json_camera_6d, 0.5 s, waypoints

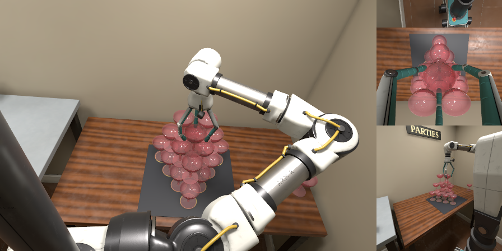R 27 32 905, -8 71 70, -85 -41 32, 76, tips 0 -44 199, 39 22 199, -39 22 199. Base. Camera 1733, 7 -71 -70
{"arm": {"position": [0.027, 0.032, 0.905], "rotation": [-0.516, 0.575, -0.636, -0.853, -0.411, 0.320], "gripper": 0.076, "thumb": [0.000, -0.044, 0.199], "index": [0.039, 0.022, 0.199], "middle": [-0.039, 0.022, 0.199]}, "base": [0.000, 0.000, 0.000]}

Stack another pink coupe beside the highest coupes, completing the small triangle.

{"arm": {"position": [0.027, 0.029, 0.902], "rotation": [-0.515, 0.575, -0.636, -0.853, -0.411, 0.320], "gripper": 0.083, "thumb": [0.000, -0.048, 0.199], "index": [0.042, 0.024, 0.199], "middle": [-0.042, 0.024, 0.200]}, "base": [0.000, 0.000, 0.000]}
